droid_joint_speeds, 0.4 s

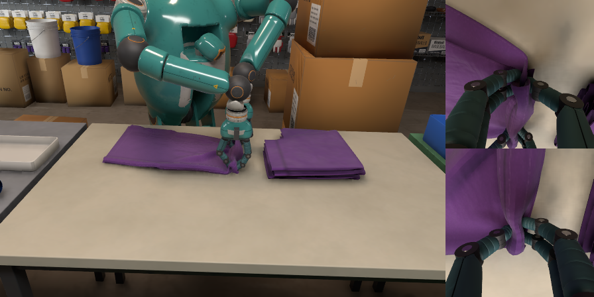R joints 78 39 -77 73 82 -76 -4, 532 -141 20, 1 1 -100, 58 81 1, 7, tips 0 -17 145, 12 10 146, -12 6 147. L joints 111 17 -120 87 -70 37 133, 421 -58 20, 4 -13 -99, 59 80 -8, 2, tips 0 13 143, 12 -6 145, -12 -7 146. Torso joints 485. Base. Camera 1245 -699 533, -72 52 -46, 57 82 3

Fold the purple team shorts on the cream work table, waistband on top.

[0.01, 0.04, 0.01, 0.07, 0.01, -0.02, 0.03, 1.00, 0.000, 0.022, -0.015, 0.000, -0.017, -0.010, 0.000, -0.017, -0.011, 0.04, 0.01, 0.02, 0.03, 0.01, 0.01, 0.02, 1.00, 0.000, 0.003, 0.002, 0.000, 0.000, 0.000, 0.000, 0.000, 0.000, 0.001, 0.000, 0.000, 0.000]
